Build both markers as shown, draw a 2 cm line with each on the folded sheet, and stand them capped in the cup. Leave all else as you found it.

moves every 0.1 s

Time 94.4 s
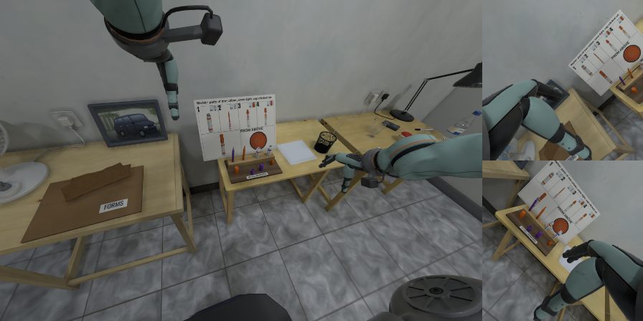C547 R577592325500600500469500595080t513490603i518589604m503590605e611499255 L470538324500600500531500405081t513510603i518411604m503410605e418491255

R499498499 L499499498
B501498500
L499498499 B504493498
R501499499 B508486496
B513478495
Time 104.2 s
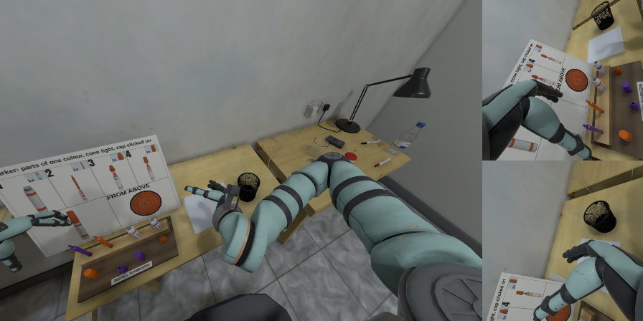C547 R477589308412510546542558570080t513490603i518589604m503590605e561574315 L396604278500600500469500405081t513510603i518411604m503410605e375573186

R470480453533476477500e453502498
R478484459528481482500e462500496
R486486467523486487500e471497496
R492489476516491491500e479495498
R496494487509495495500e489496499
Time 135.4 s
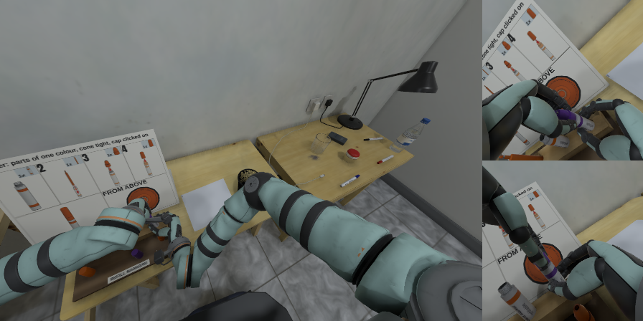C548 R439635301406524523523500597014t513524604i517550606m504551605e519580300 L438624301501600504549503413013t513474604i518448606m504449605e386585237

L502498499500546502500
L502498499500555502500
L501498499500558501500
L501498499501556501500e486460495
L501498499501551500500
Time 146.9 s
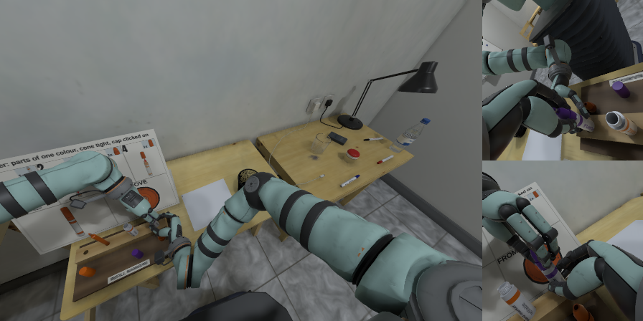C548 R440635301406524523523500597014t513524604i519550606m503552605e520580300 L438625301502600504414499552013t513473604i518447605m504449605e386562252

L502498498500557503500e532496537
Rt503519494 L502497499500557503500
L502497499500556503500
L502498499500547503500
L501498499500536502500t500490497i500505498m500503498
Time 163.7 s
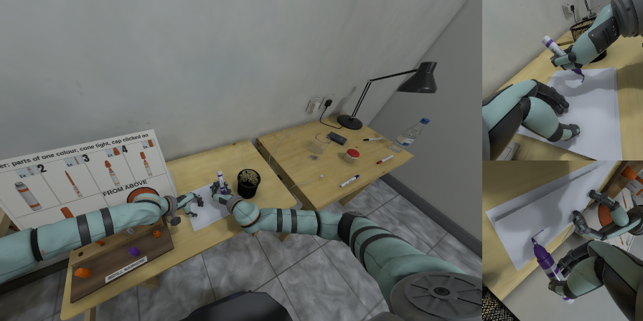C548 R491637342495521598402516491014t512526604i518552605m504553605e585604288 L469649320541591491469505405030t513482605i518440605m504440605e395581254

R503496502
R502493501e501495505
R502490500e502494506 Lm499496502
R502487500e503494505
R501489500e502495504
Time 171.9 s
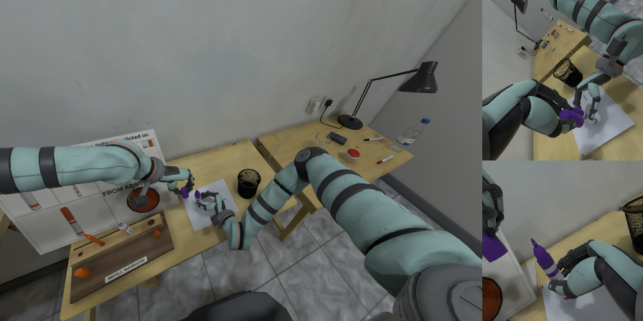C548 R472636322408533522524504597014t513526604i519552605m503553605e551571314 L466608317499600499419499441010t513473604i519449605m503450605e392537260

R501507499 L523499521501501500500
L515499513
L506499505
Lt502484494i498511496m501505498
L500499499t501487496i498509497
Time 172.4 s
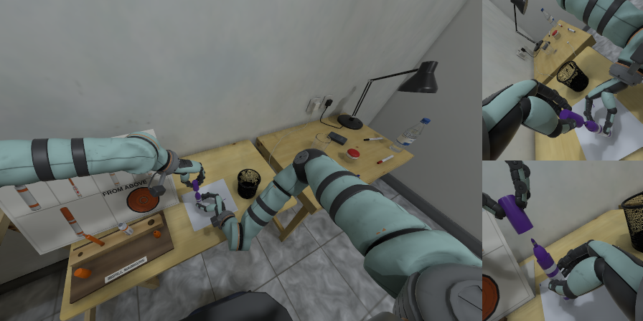C548 R472637322408533522525504597014t513526604i519552605m503553605e550572314 L471608322500600500419500442011t513473604i519449605m503450605e398539266

L501499499501500500500
hold
hold
R500500499 L499503498501500498500
R500501499 L498507497501500497500
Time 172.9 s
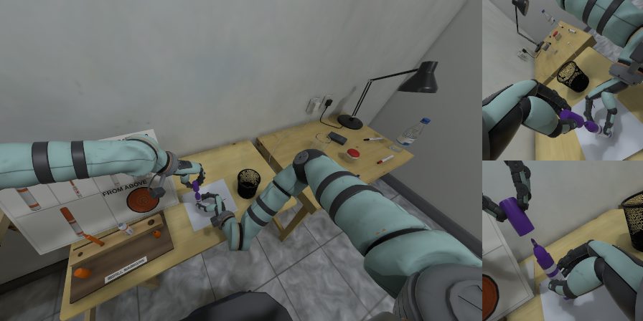C548 R472637322408533522525504597014t513526604i519552605m503553605e550572314 L471609322501600501419501442011t513473604i518449605m504450605e398540266

R500501499 L498511498
R500501499500500499500 L500514499500500499500
L501514498
L501512498
L500510499
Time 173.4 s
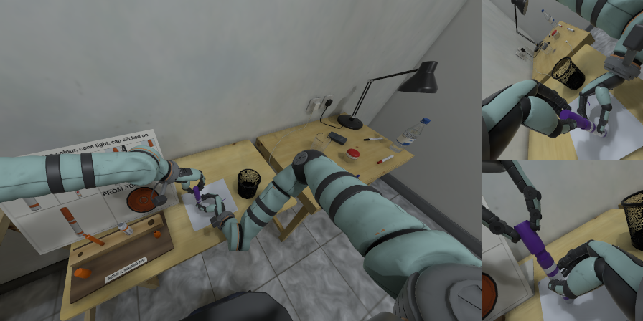C548 R472638322409534522525504597014t513526604i519552605m503553605e550573314 L471617322503600501419503442011t513473604i518449605m504450605e397546266

L500507499e503504502
L501504499
L501500499
hold
hold
L500499499
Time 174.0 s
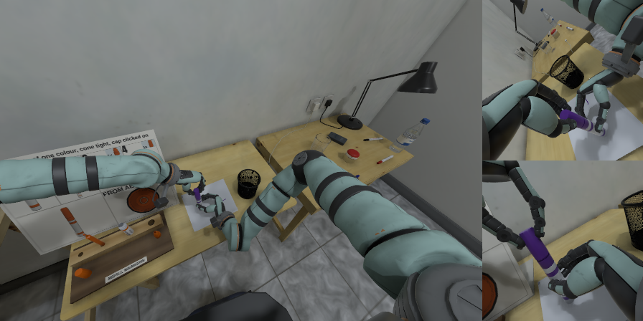C548 R472639322409534522525504597014t513526604i519552605m503553605e550573314 L471619322503600501419503442011t513473604i518449605m504450605e398547267

L500501499
L501503499
L501504499
L500505498t501484494i499511496
L500506498t502482494i499512496
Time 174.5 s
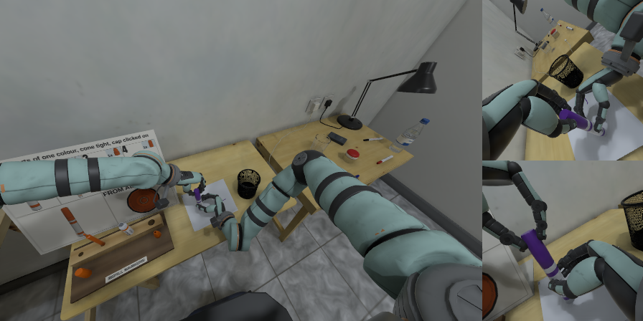C548 R472639322409534522525504597014t513526604i519552605m503553605e550573314 L471620322503600501419503442011t513473604i518449605m504450605e398548267

L500507499t502480493i499513495m500506498
L500509499t502481493
hold
R500499500 L500498499m501507497
hold
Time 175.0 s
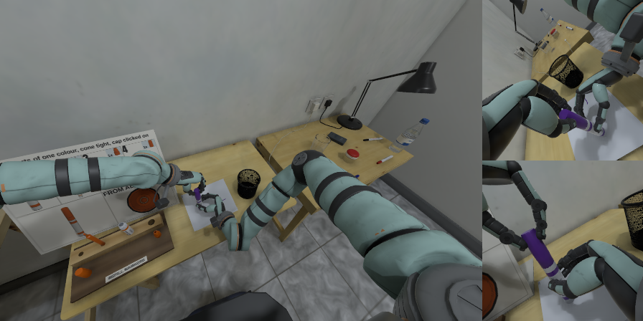C548 R472639322408534522525504597013t513526604i519552605m503553605e549573314 L471620323503600501419503442010t513473604i518449605m503450605e398548267

L500501500
hold
hold
hold
Rt501510497i499494498m500496498 L500500498
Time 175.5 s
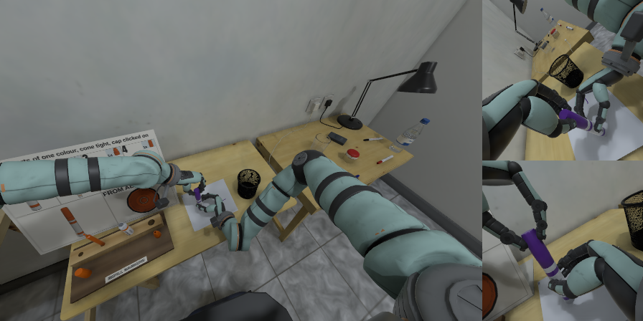C548 R472639322409534522525504597013t513526604i519553605m503553605e550573314 L471620323503600501419503442010t513473604i518449605m504450605e398548267

Rt501500500i500499500m500499500
Rt500499500i500501500m500501500
Rt500499500i500502500m500502500
Rt500499500i500502500m500503500
Rt500498500i500503500m500503500
Rt500497500i500503500m500503500
Ri500502500
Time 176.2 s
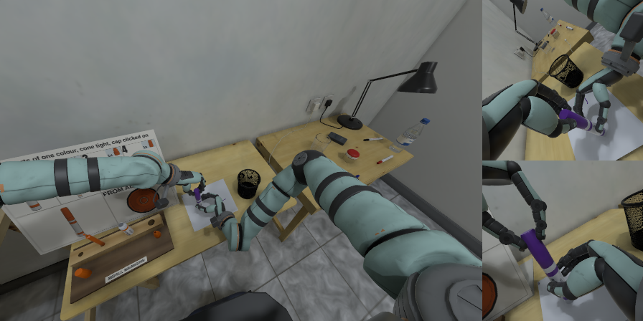C548 R472639322409534522525504597022t513522605i519557605m503557605e550573314 L471620322503600501419503442011t513473604i518449605m504450605e398548267

hold
Ri499501500
R504499498t500496500i499504500m500503500 L500497498
R511499497 L500489498
R520496492 L502480499t501484494i499511496m500506497
R528492485 L504472500500499500500t501487496i499509497m500505498
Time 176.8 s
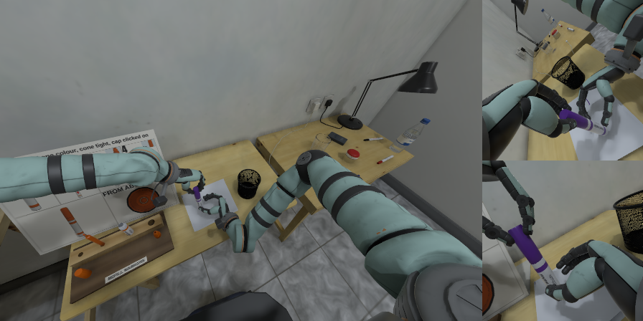C548 R477638320409534522525504597030t513518605i518561605m503561605e554573314 L471616322503600501419503442011t513473604i518449605m503450605e398545266

R531488479 L508465502500497500500
R528484474 L512459505500496500500
R521484476 L518458509500494500500
R513489483 L526462513499492501500e525474513
R507494491 L533472517499490501500e535475517
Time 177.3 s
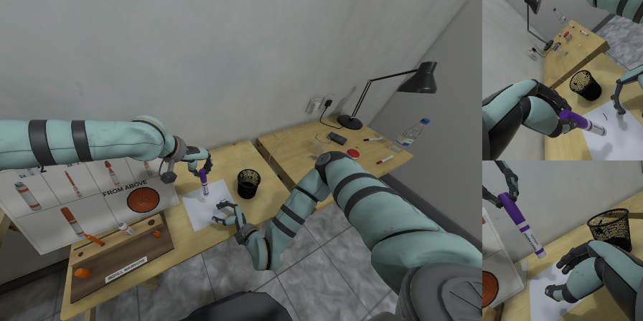C548 R490632309409534522525504597031t513517605i518561605m503561605e566573314 L479596327502600501425502434011t513473604i518449605m503451605e404532269

R503497496 L539484520500487501500e542485520
L542493522500486501500t501484495i499510497e547493520
L543497523500486500500t501482494i499512496m501506498e551498519
L542498522501487500500t501481493i499513495m501506497
R500498499 L539499520501488501500
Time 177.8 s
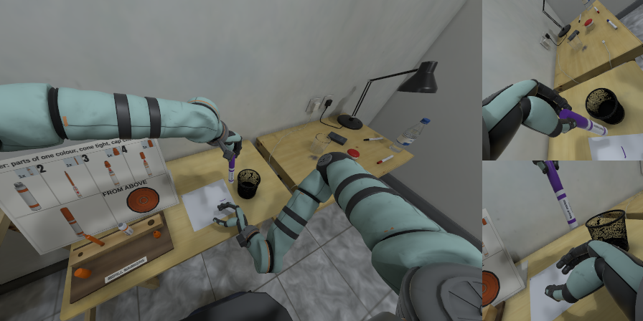C548 R491631308409534522525504597031t513517605i518561605m503561605e566573313 L502591339501600499443500418010t513472604i519449606m503450606e430526279

L531499515501490501500m500507497
L521499510501493500500i498513495
L511498505
L504499501501499500500
Lt501487496i498509497m501505498
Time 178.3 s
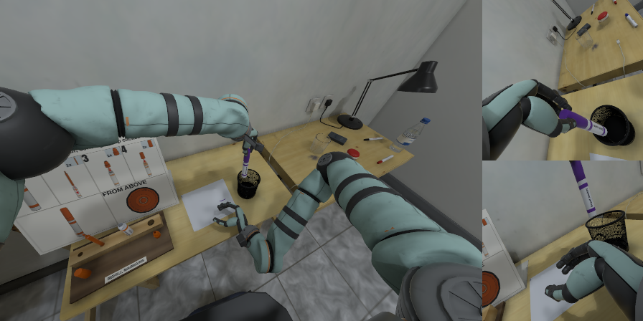C548 R491631308408534522525504597031t513517605i518561605m503561605e566573313 L512591345500600499453499412010t513472604i519449605m503451605e444528281

hold
hold
hold
hold
L498498498
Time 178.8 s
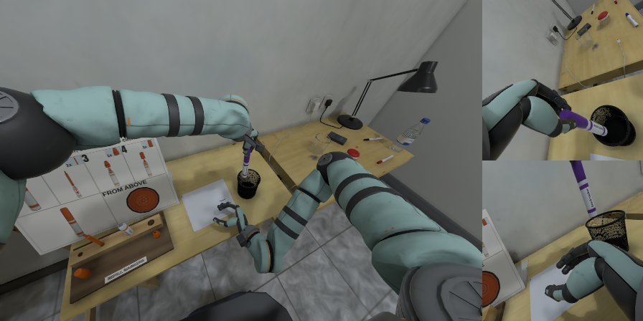C548 R491631308408534522525504597031t513517605i518561605m503561605e566573313 L512591345500600500453499412011t513473605i518449606m503450605e444528281

L497498498
hold
hold
hold
L501505498502500500500
L501513497503500500500
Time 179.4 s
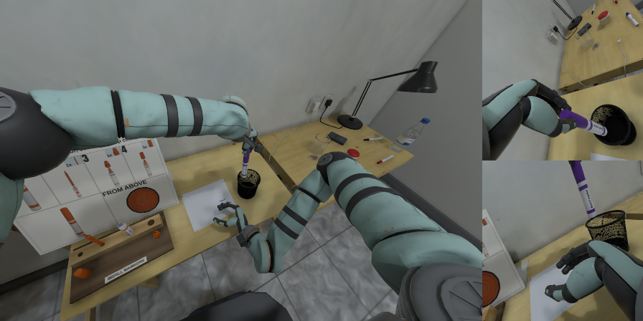C548 R491631308408534522525504597031t513517605i518561605m503561605e566573313 L512592345500600500453500412011t513473605i518449606m503450605e443528281

L501522497503500500500
L500528498e506515503
L499532498
L500533498t501485495i499510496
L499529499t500486495i499510497
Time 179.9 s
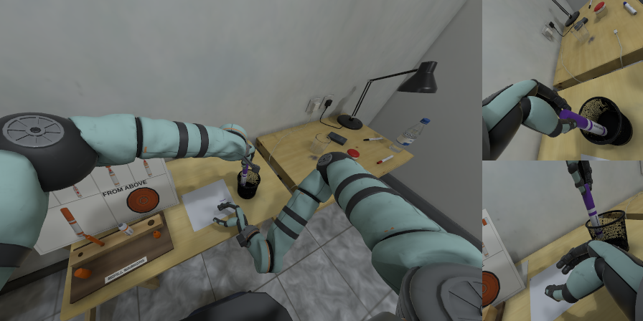C548 R491631308408534522525504597031t513517605i518561605m503561605e566573313 L512607344500600503453502412011t513473605i518449606m503450605e446537282

L499524498
L499516498
L500509498
L500506498
L499505499t500490497i499508498m500504499
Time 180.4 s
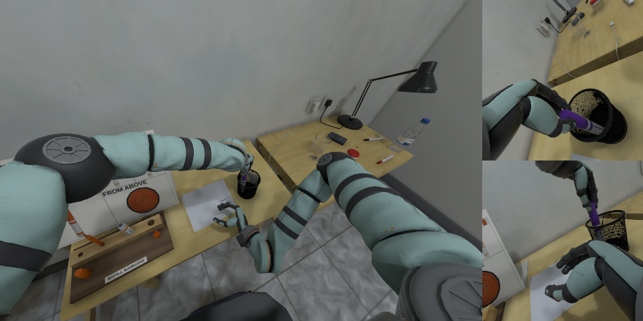C548 R491631308408534522525504597031t513517605i518561605m503561605e566573313 L513618344500600503453503412011t513473604i518448606m503450605e447544283

Lt500497499i500503499m500501499
Lt500501500i500499500m500499500
Lt500501500i500499500m500498500
Lt500502500i500498500m500498500
Lt500502500i500498500m500497500
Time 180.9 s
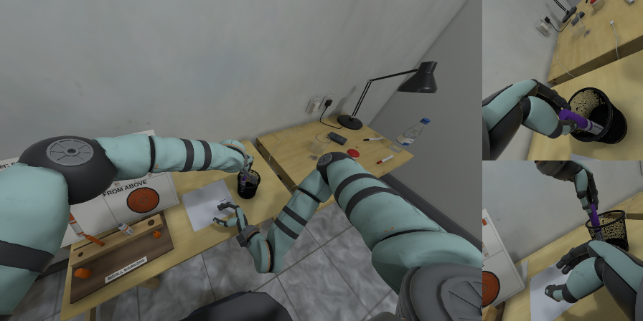C548 R491631308408534522525504597031t513517605i518561605m503561605e566573313 L512619345500600503453503412016t513475605i518446606m503448605e447544283

Lt500506500i500494500m500493500
Lt500506500i500494499m500492500
Lt500504500
Li500499500m501498500
hold
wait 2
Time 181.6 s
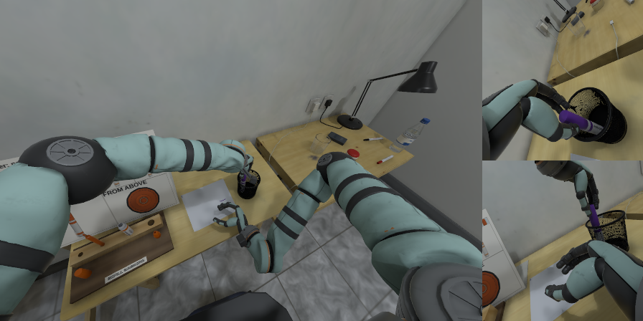C548 R491631308408534522525504597031t513517605i518561605m503561605e566573313 L512619344500600503453503412027t513481605i518441606m504441605e447544283

L500499498e494514500
Le487529499
Le486536497
Le490538495
Le494539493
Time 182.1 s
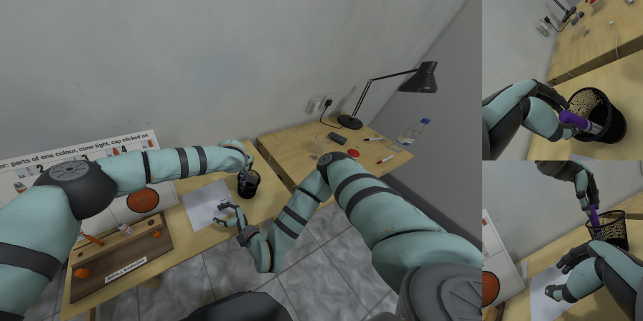C548 R491631308408534522525504597031t513517605i518561605m503561605e566573313 L513619344500600503453502412027t513481605i518441606m504441605e442558282

Le499538491
Le503538489
Le505531490
L499499499
hold
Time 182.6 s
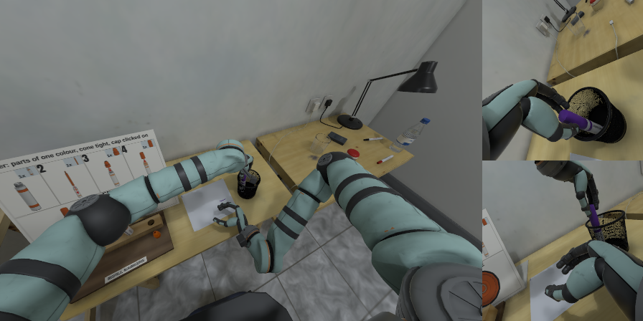C548 R491631308408534522525504597031t513517605i518561605m503561605e566573313 L512619344500600503453502412027t513481605i518441606m504441605e442574278

hold
R494496497 L501489498
R487492495 L499481497t499497500i500503500m500503500
R478489492501499501500 L488481491500501500500t500495499i499505499m500502499
R469489488502497503500e476505500 L475484486500502500500t500497500i500502500m500502500
